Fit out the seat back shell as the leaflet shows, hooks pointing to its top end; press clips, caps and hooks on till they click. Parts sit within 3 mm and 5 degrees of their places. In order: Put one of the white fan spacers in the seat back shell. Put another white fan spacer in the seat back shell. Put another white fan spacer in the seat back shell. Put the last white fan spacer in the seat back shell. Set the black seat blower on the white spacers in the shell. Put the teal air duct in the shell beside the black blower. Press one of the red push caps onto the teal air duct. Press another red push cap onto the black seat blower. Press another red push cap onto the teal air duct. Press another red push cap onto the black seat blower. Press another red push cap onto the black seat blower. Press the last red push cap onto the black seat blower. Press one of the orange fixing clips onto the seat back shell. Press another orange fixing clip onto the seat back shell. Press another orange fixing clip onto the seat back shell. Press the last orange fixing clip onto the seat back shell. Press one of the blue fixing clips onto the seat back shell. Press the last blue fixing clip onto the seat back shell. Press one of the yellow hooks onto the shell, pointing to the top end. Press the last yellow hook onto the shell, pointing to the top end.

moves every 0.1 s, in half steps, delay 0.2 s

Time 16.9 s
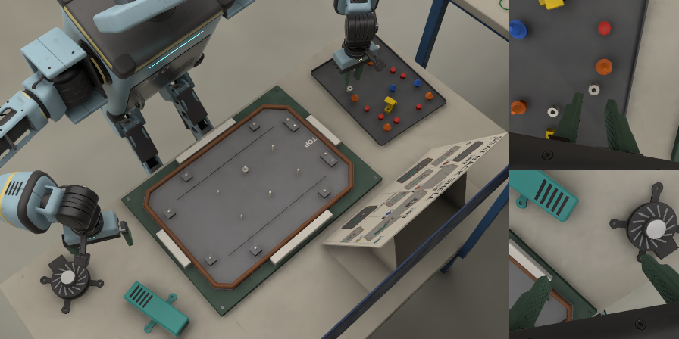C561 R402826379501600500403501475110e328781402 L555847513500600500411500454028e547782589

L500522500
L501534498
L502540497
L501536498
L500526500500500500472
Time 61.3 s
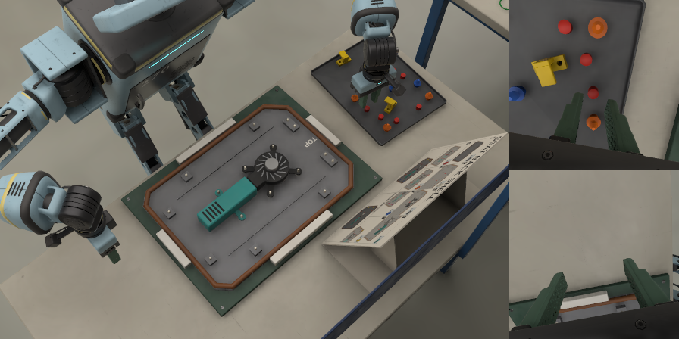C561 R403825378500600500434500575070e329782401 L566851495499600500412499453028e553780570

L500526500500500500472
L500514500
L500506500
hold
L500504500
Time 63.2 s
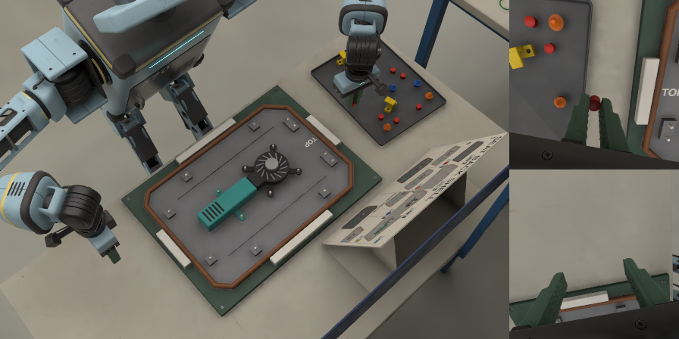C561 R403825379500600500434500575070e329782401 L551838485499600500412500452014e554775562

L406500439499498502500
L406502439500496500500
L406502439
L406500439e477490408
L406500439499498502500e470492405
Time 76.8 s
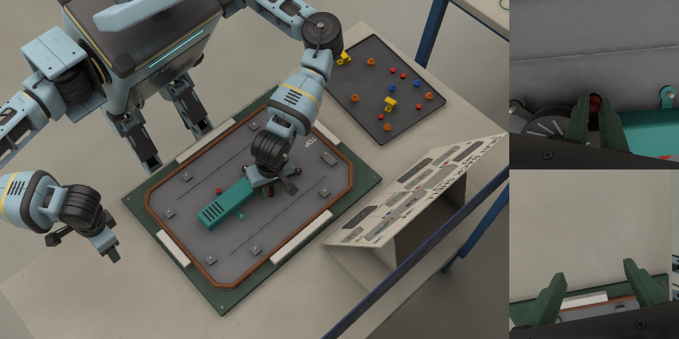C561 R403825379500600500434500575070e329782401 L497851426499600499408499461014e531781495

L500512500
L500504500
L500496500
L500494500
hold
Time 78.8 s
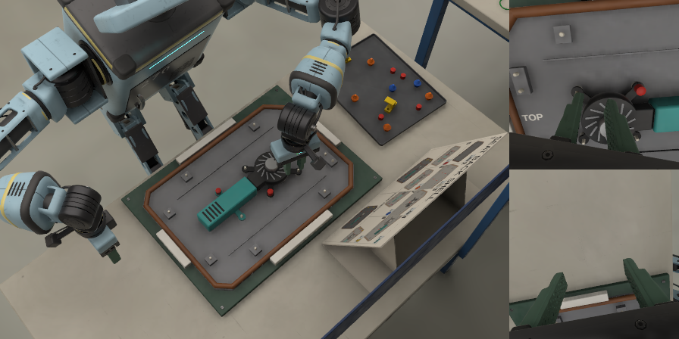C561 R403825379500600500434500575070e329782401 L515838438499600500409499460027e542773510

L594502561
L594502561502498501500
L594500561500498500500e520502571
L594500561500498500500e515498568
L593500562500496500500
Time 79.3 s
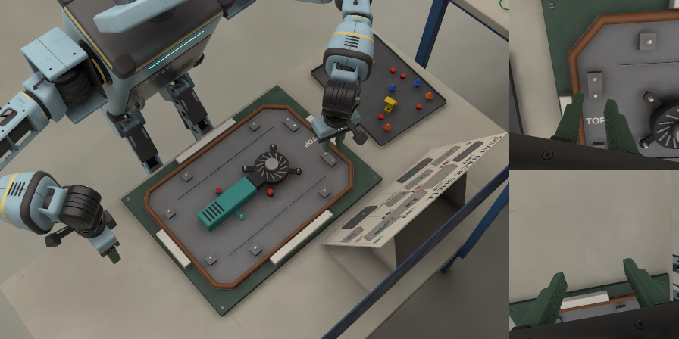C561 R403825379500600500434500575070e329782401 L540838454499600500409499458027e551774531

L594500561
L594502561
L594500561501498498500e503504545
L593500562501496498500e501500542
L593500562e501504534
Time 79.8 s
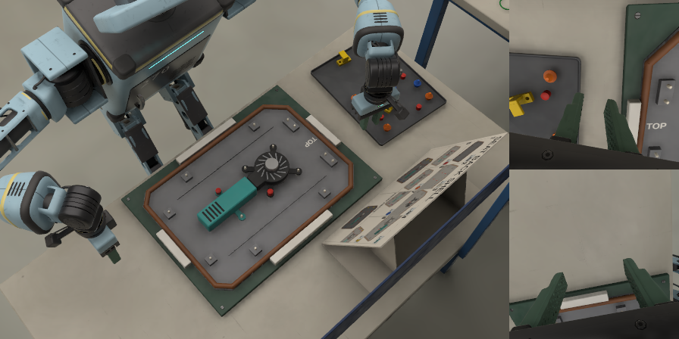C561 R403825379500600500434500575070e329782401 L566838471499600499410499456027e554776547

L591502561500498500500e502506523
L591506558500498500500
L584516554500498500500
L573534549
L556538535
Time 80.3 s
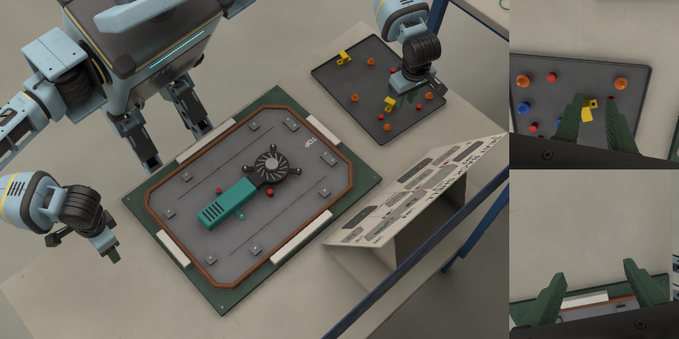C561 R403825379500600500434500575070e329782401 L591838487499600499411499454027e555777555

L533538519501498498500
L513528506
L502514501
L500504500
hold
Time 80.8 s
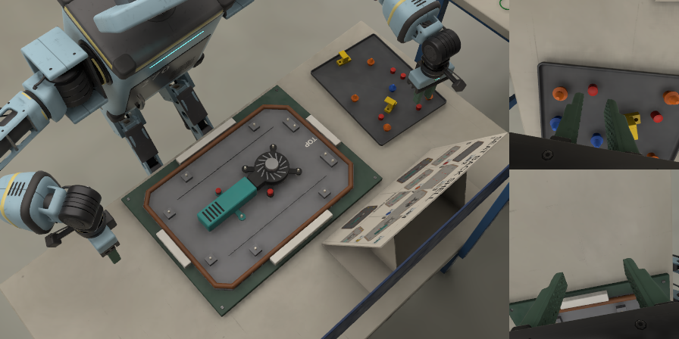C561 R403825379500600500434500575070e329782401 L603847495499600500412499453027e555782554

hold
L500510500
L499520502
L501532503
L502538501e499510497
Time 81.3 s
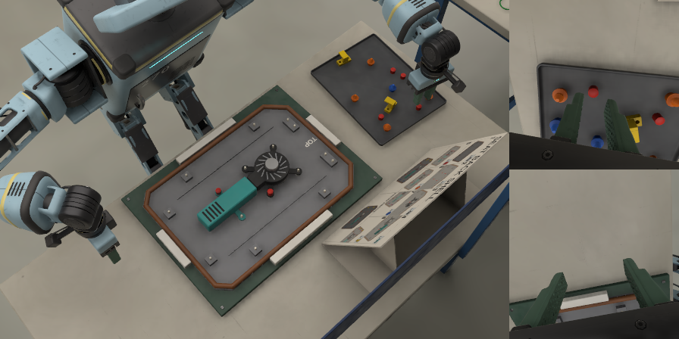C561 R403825379500600500434500575070e329782401 L604849495499600500412499453027e555783554

L500536500e499506494
L500524500498500499473e501506498
L500512500
L499510502
hold
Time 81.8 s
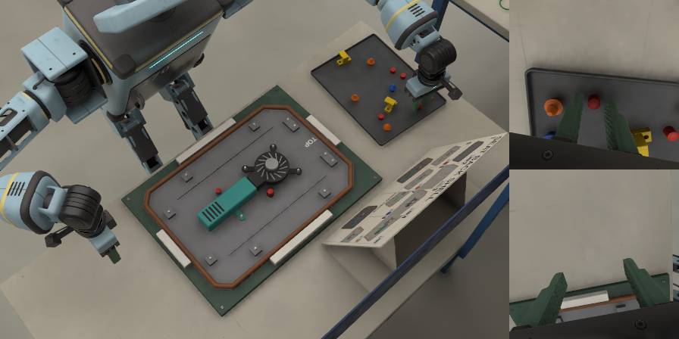C561 R403825378500600500434500575070e329782401 L604857496500600500412499453020e555785553

hold
L500482500
L497458498
L482434488
L461428476
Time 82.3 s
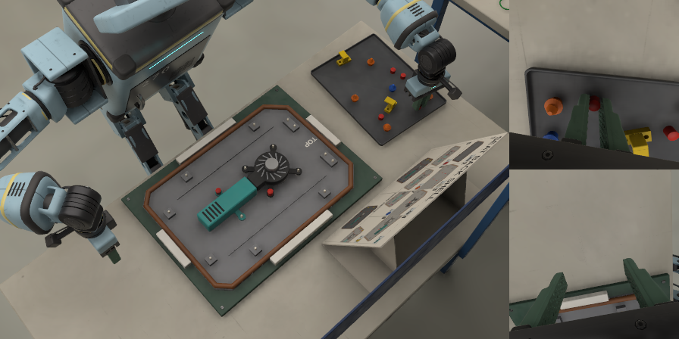C561 R403825378500600500434500575070e329782400 L604855496500600499412500453014e555785554

L438442459
L423466446502498501500e498478492
L413486439e498482484
L408496436500498500500e499488476
L407500438e499494473
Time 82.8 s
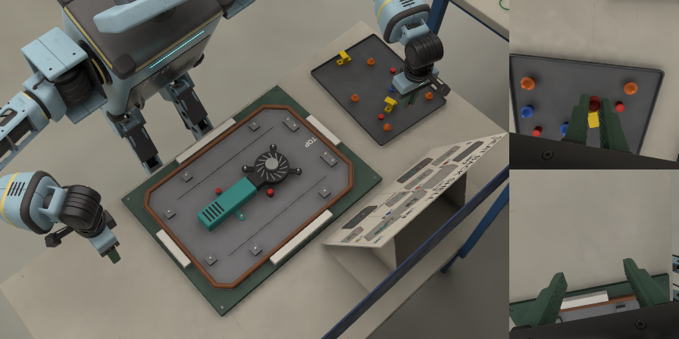C561 R403825379500600500434500575070e329782401 L589841486500600500412500452014e555778555

L408498436499498502500e498494463
L408502436e498498453
L408502436500498500500e496498449
L407500438500498500500e492492447
L407498438499498502500
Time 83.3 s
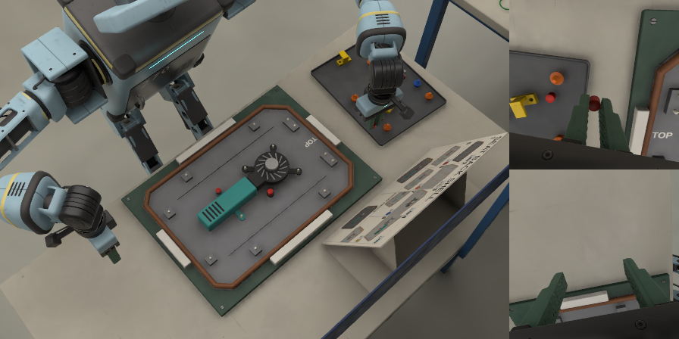C561 R403825379500600500434500575070e329782400 L564841469500600500413500450014e554776546

L407500438
L408500436500498500500
L408500436500498500500e477490427
L407500438
L407498438500498500500
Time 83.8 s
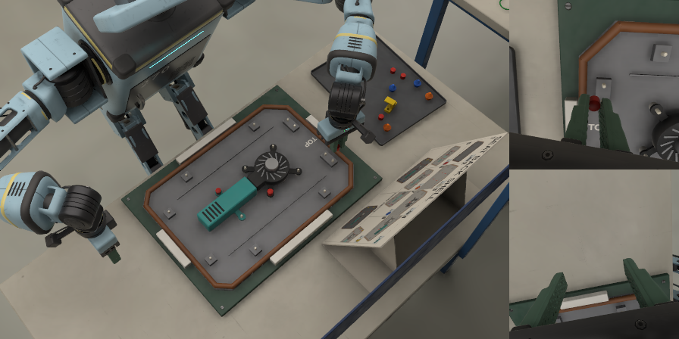C561 R403825379500600500434500575070e329782401 L539841452500600500414500449014e551775530

L408500436
L408500436499498502500e457502423
L407500438499498502500e452498427
L407498438e445500424
L408500436500498500500e437504424
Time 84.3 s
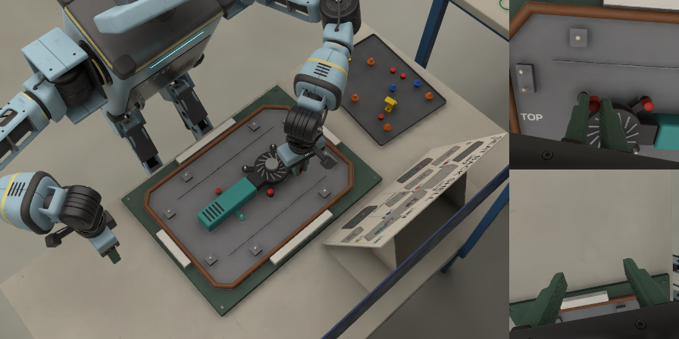C561 R403825378500600500434500575070e329782400 L513841435499600500415499447014e542774509

L409502439e432502428
L410502440500498500500
L415506443
L424512449
L446516462
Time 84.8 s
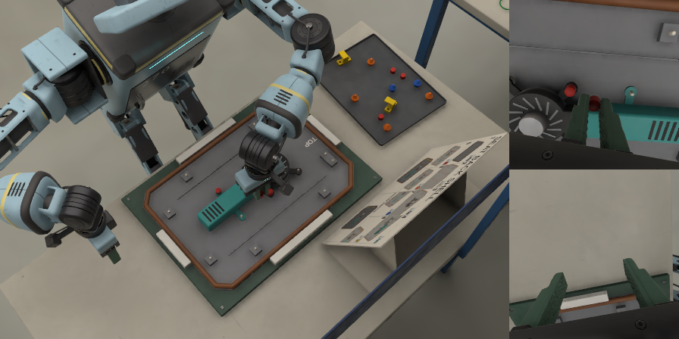C561 R403825378500600500434500575070e329782400 L489841418499600501416500446014e524775489

L467516478
L487512491
hold
hold
L500500500
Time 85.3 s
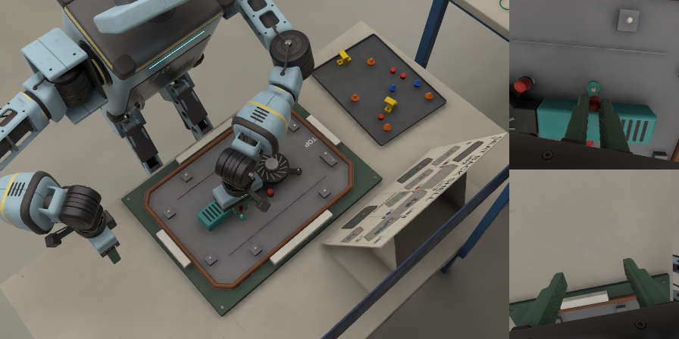C561 R403825379500600500434500575070e329782400 L478844411499600501416500446014e512779480

L500502500
L501512498
L503524499
L503530499
L500528500e501508503
L498522499
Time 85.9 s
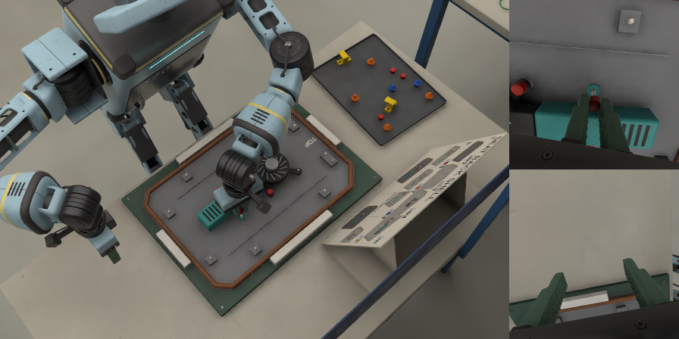C561 R403825379500600500434500575070e329782400 L478847411499600501416500446014e512781480

L500516500498498499500
L500520500
L500528500
L500526500
L500534500
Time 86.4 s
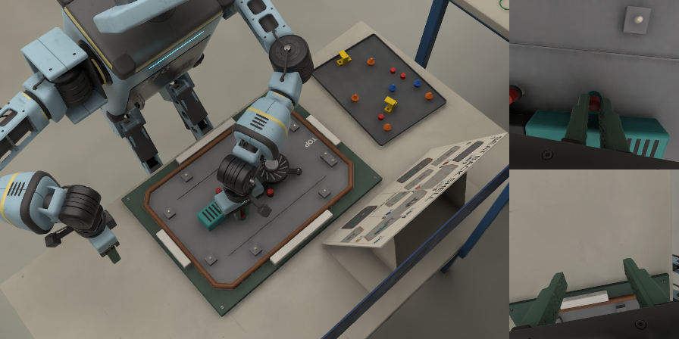C561 R403825379500600500434500575070e329782400 L478853411500600500417500445014e511783480

L500536500
hold
L500530500502502501500
hold
hold
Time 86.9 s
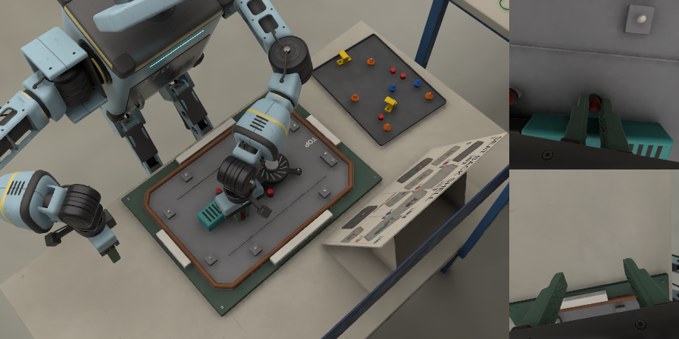C561 R403825379500600500434500575070e329782401 L479854411500600499417499445014e511784480

L500520500
L500512500
L500504500502500501500
L500498500
L500496500
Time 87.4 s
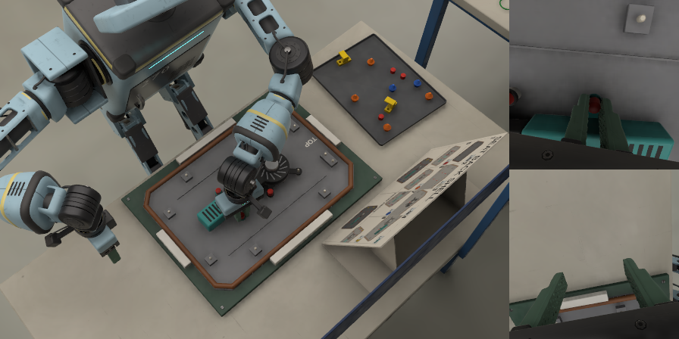C561 R403825379500600500434500575070e329782400 L479854411500600499416499445014e511784480

hold
hold
L500496500500500500513
hold
L499498502
hold
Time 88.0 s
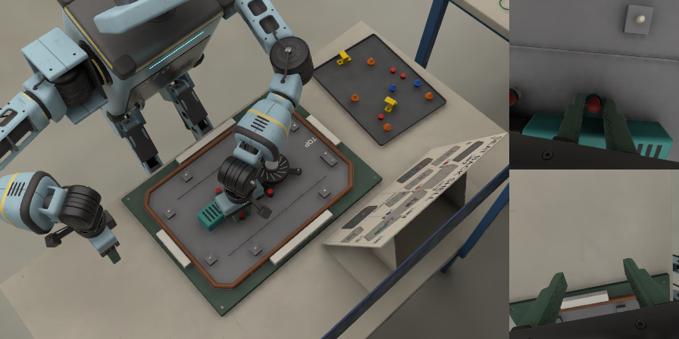C561 R403825378500600500434500575070e329782400 L479854411499600500416499445024e512784480

L500488500
L500466500
L511446509500502500500e515462510
L529438524500504500500
L554444541500508500500
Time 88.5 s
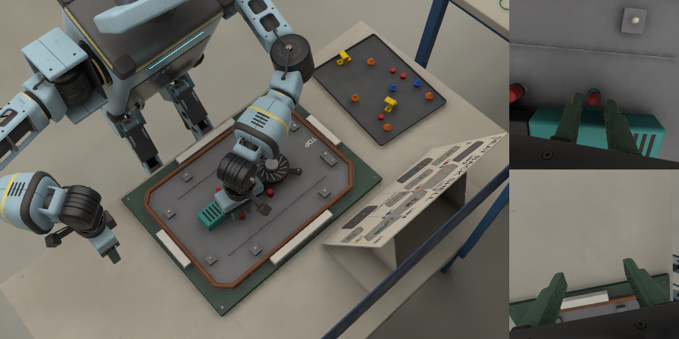C561 R403825378500600500434500575070e329782400 L478850411499600500416499445027e512782480

L573464556500514500500
L582482564502518501500e576482566
L584496568502520501500e573490571
L586500569500520500500e570496576
L589500569500518500500e563496578
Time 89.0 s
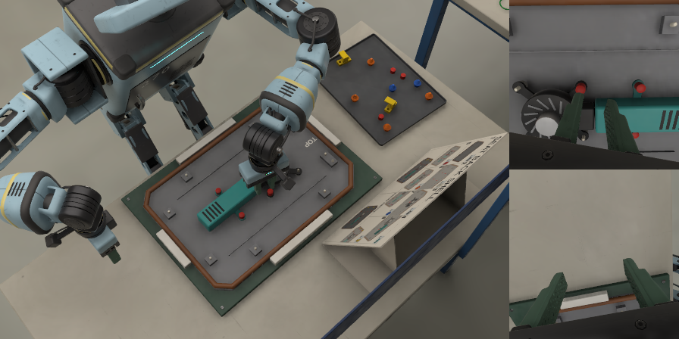C561 R403825379500600500434500575070e329782400 L496838425499600500411499455027e528774492

L589502569501518498500
L589500569501520498500
L588502571502520501500
L586500569502518501500e538502583
L587500568501518498500e530498580
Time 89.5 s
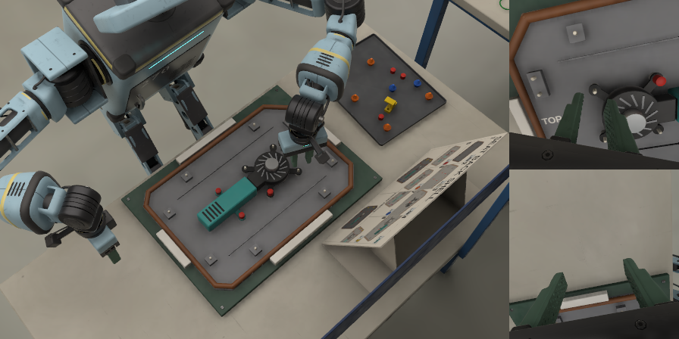C561 R403825378500600500434500575070e329782401 L519838443499600499404499473027e544773514

L587500568501518498500e526504580
L586500569500518500500e522506579
L588502571502520501500e516504580
L589500569500520500500
L587500568501518498500
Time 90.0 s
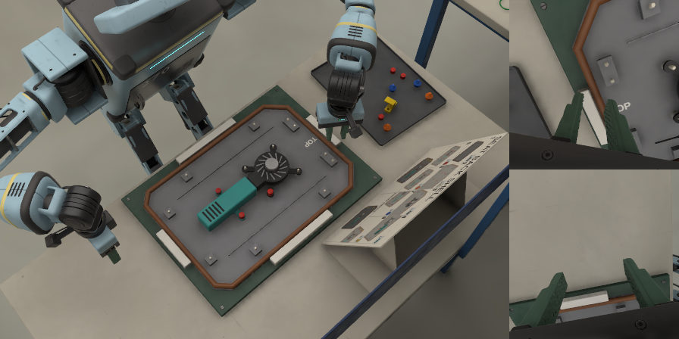C561 R403825379500600500434500575070e329782400 L543839462499600499401499490027e553775536

L584506568503518499500
L584504566500518500500
L579516562500516500500e500508550
L570530557500512500500e498508542
L554536541501508498500
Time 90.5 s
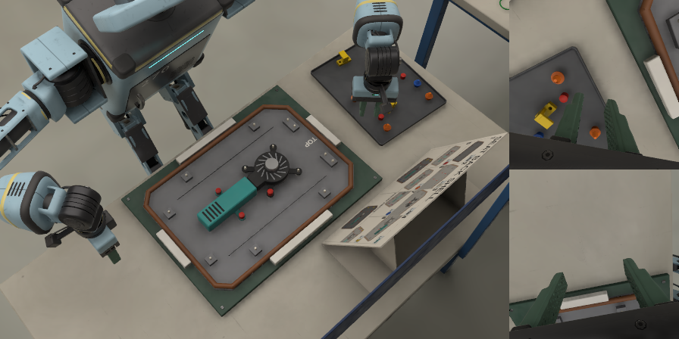C561 R403825378500600500434500575070e329781401 L564839478499600500400499505027e555777555

L530538523
L512528508
L501514503
L500502500
hold
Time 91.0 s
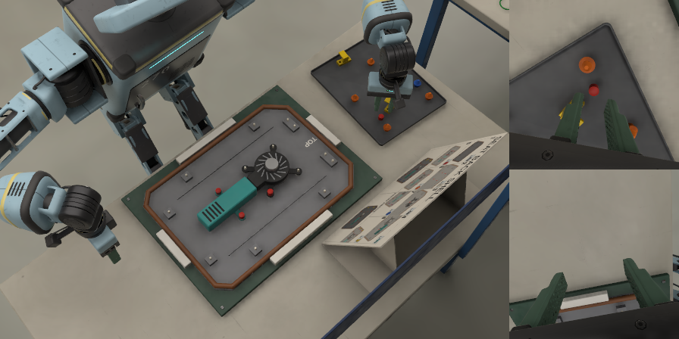C561 R403825378500600500434500575070e329782401 L576848488499600500401499512027e554780561

hold
L500510500
L501522498
L501534498
L500540500
L500534500
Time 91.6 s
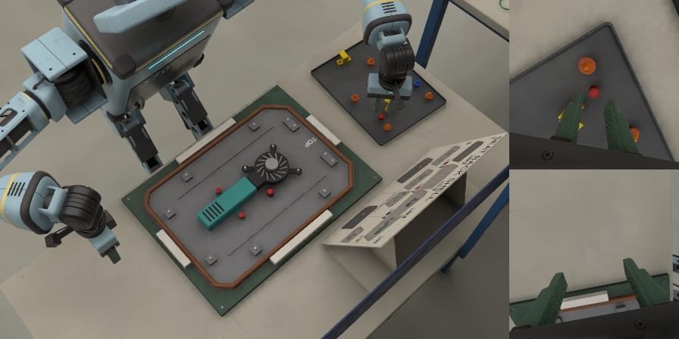C561 R403825379500600500434500575070e329782401 L576850488499600500401499512027e554781561

L500526500499500502473
L498514499
L498508499
hold
hold
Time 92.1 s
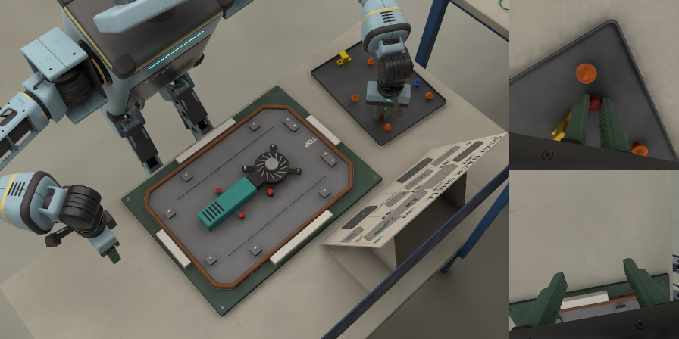C561 R403825379500600500434500575070e329782401 L576857488499600500401499512014e555784560

L500482500500500500500
L497458498500498500500
L482436488500492500500e499468502
L462434474500482500500
L442448457500468500500
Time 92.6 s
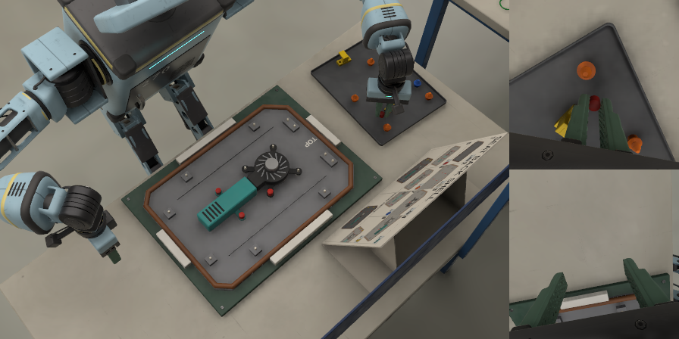C561 R403825378500600500434500575070e329782400 L575852487499600500401499510014e555783560

L429470445502454501500
L421486438502448501500
L418494436500448500500e498488441
L415500436500446500500e495486439
L415500436500446500500
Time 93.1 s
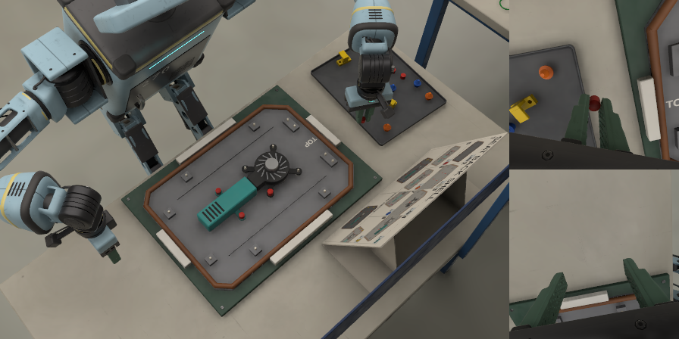C561 R403825378500600500434500575070e329782400 L558842474499600500403499474014e555778552

L415500436499448502500
L415502436499448502500
L417500437500446500500e481492425
L419500438500448500500e476490424
L424498442500460500500e472492426
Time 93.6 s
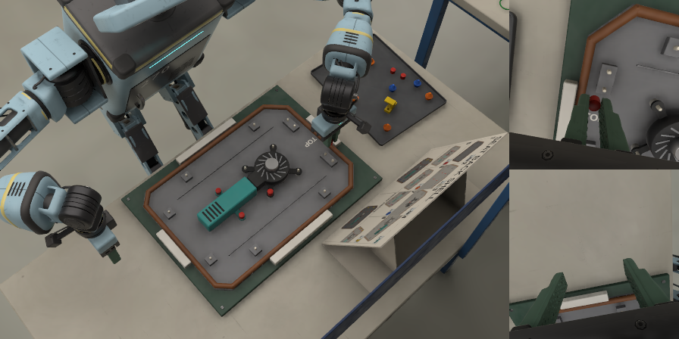C561 R403825379500600500434500575070e329782401 L535842457499600500427499432014e552776534

L430500446499474502500e473496436
L447502460499488502500
L466504475500496500500
L483500489
hold
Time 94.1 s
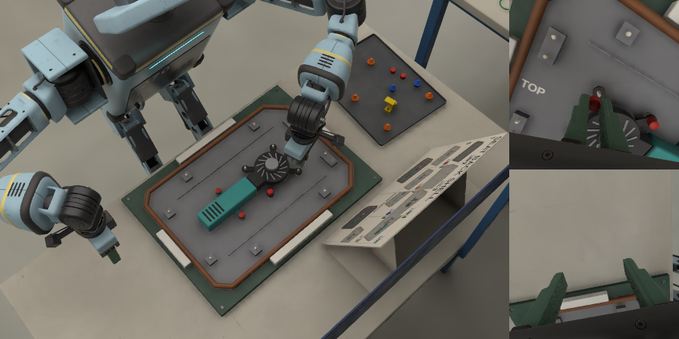C561 R403825378500600500434500575070e329782400 L517842443499600500448500415014e545774515

hold
hold
hold
L500514500
L502526501
L502530501
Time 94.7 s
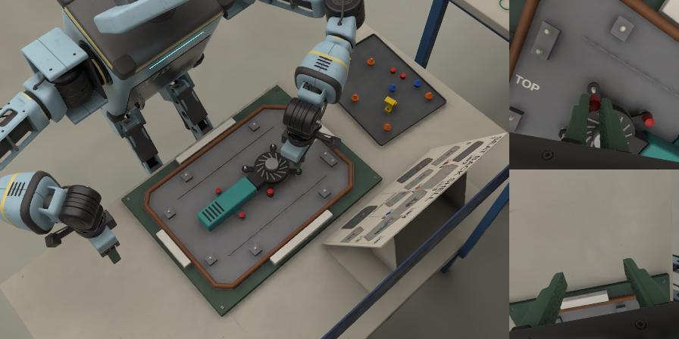C561 R403825379500600500434500575070e329782400 L516842443499600500448500415014e544774513

L500526500
L500522500
L500516500
L500518500
L500522500
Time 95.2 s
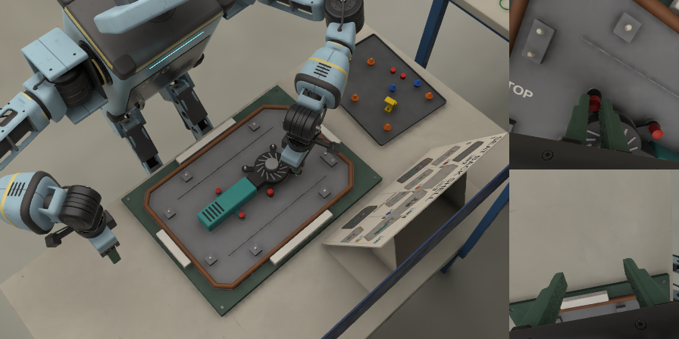C561 R403825379500600500434500575070e329782400 L516849443499600500448500415014e544778513

L500524500
L500530500
L500532500
hold
hold
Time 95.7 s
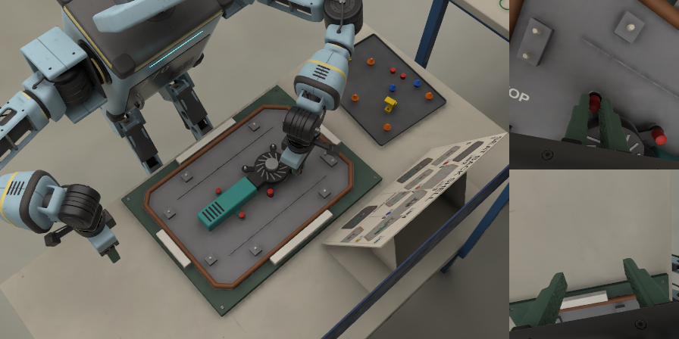C561 R403825379500600500434500575070e329782401 L516851443499600500448499415014e544780513

hold
L500522500
L500514500
L500504500
L500498500e498490499
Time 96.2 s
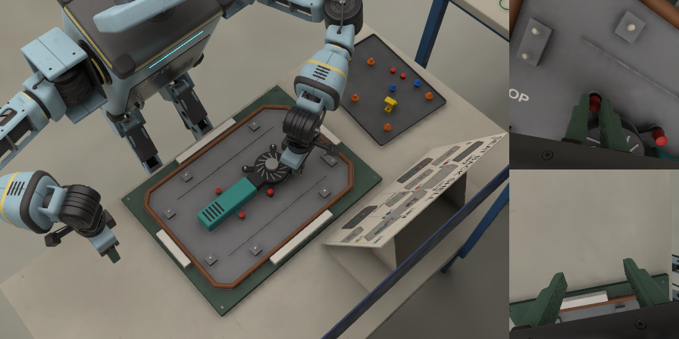C561 R403825379500600500434500575070e329782400 L516851443499600500448500415014e544780513

L500496500
hold
hold
L500496500500500500513
hold
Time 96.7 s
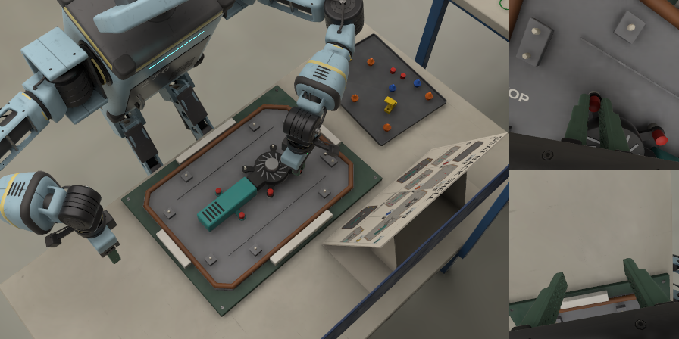C561 R403825378500600500434500575070e329782401 L516851443499600500448500415014e544779513

hold
hold
L500488500
L500466500
L513456513
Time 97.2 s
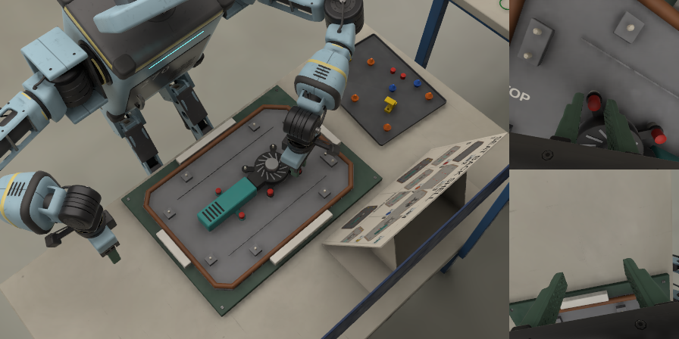C561 R403825379500600500434500575070e329782401 L516851443499600500448500415027e544778513

L538462540
L560474562
L570488571e531490583
L574496573
L574500576
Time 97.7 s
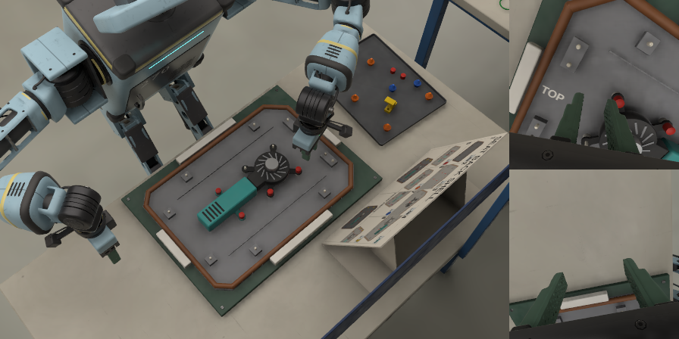C561 R403825379500600500434500575070e329782401 L525841452499600500448500415027e549775522

L576502577
L576504577e512502587
L576502577
L575500574
L574502576
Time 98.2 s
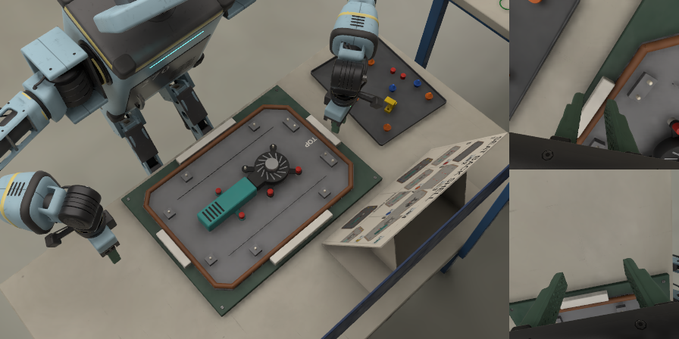C561 R403825379500600500434500575070e329782401 L545841473499600500448499415027e554775546

L576502577
L576502577e491504571
L574502576
L575502574
L574504576
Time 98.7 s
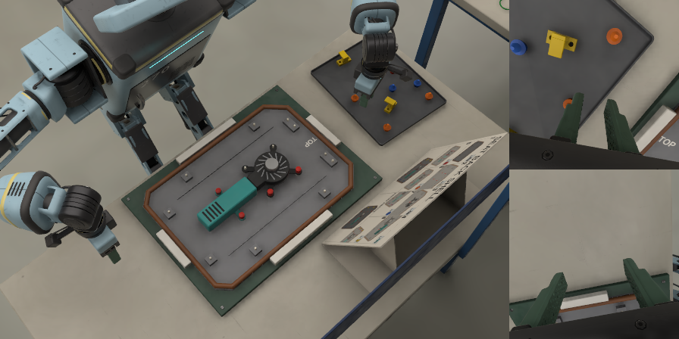C561 R403825379500600500434500575070e329782401 L566842493499600500448499415027e553777567

L574504576
L573504575
L570508571
L565514565e493502522
L550520551e496500514
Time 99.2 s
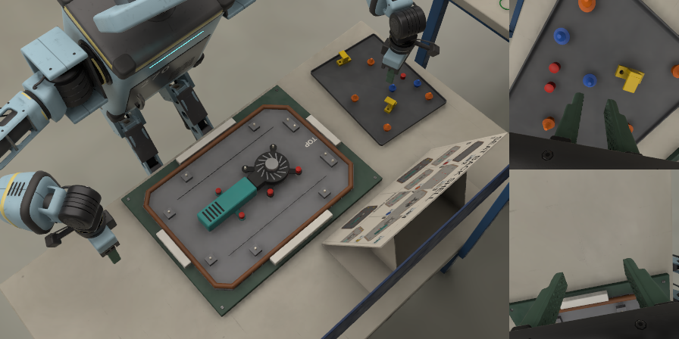C561 R403825379500600500434500575070e329782401 L586843514499600500448499415027e550780581

Re501498498 L532524531
L514520514
L507510504
hold
hold
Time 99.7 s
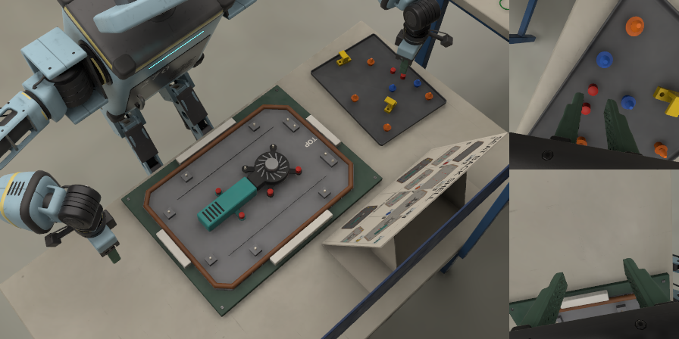C561 R403825379500600500434500575070e329781401 L595848523499600500448499415027e549780584

hold
L498508499
L498520499
L500532500
L500538500
L500534500498500499500
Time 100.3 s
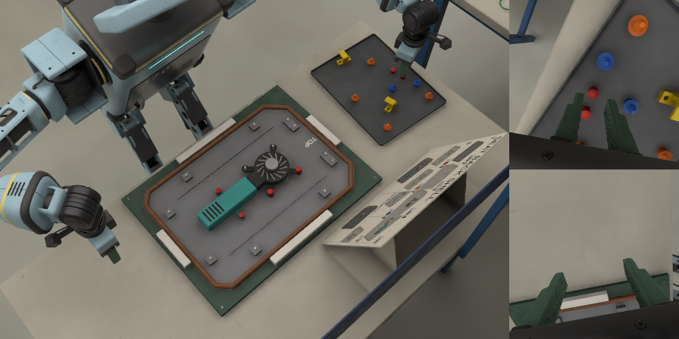C561 R403825379500600500434500575070e329782401 L595851523499600500448500415027e549781583

L500524500498500499473
L500514500
L500508500
hold
hold
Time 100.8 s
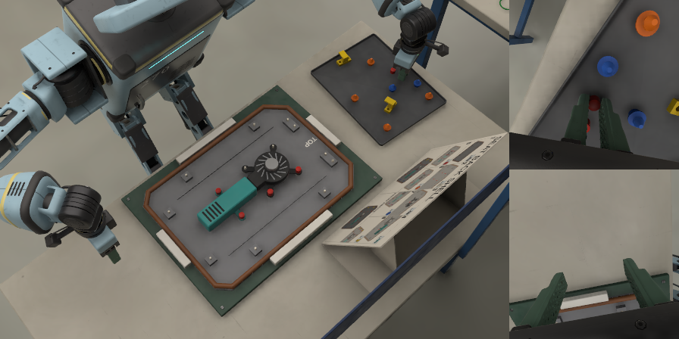C561 R403825379500600500434500575070e329782401 L595857523500600499448499415014e549783583

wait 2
L500482500
L498456499
L487430491
L469420482
L447432464
